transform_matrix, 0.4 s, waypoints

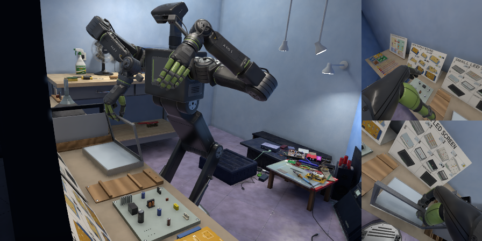R 397 40 186, -22 -1 -97, 95 -24 -22, 0, tips 15 38 123, 24 52 125, 7 53 125, -10 43 56, -22 42 51. L 438 329 388, 36 -42 -83, -76 -65 1, 96, tips 15 12 123, 21 -106 124, 4 -106 125, -13 -107 122, -28 -104 102. Base. Camera 1064 946 513, -73 -62 -29, -66 75 5
right matrix: 0.233 0.946 -0.224 0.397 0.971 -0.240 -0.005 0.040 -0.058 -0.216 -0.975 0.186; gripper: 0.000; thumb: 0.015 0.038 0.123; index: 0.024 0.052 0.125; middle: 0.007 0.053 0.125; ring: -0.010 0.043 0.056; little: -0.022 0.042 0.051
left matrix: 0.548 -0.757 0.355 0.438 -0.630 -0.653 -0.420 0.329 0.550 0.007 -0.835 0.388; gripper: 0.096; thumb: 0.015 0.012 0.123; index: 0.021 -0.106 0.124; middle: 0.004 -0.106 0.125; ring: -0.013 -0.107 0.122; little: -0.028 -0.104 0.102
base: 0.000 0.000 0.000

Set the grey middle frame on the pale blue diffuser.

right matrix: 0.233 0.946 -0.224 0.397 0.971 -0.240 -0.005 0.040 -0.059 -0.217 -0.974 0.185; gripper: 0.021; thumb: 0.021 0.015 0.126; middle: 0.007 0.054 0.125; ring: -0.010 0.043 0.055; little: -0.022 0.042 0.050
left matrix: 0.548 -0.757 0.356 0.438 -0.630 -0.653 -0.420 0.329 0.550 0.006 -0.835 0.387
